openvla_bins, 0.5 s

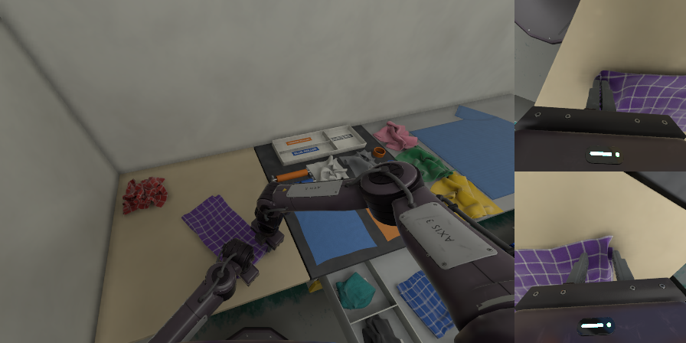R 29 268 791, -4 67 74, 72 53 -44, 40. L -50 339 720, -1 60 80, -72 -56 41, 2. Base. Head 0 49. Camera 1592, 0 -66 -75

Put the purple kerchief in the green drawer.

131 135 131 128 128 128 93 128 128 128 128 128 128 8 128 128 128 128 128
